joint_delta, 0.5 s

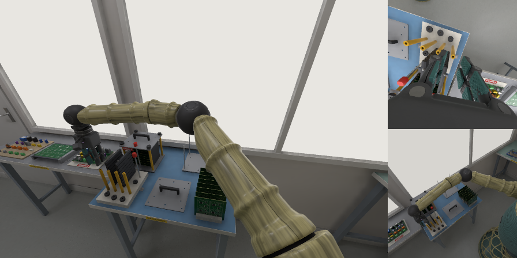R joints 105 -5 78 65 109 85 -86, 783 290 1093, 0 0 -100, 44 90 0, 34. Torso joints 679. Base. Camera 138 -24 1554, 85 -23 -48, -26 -97 0

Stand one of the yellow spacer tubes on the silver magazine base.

R493499495503495492501499 B500500500
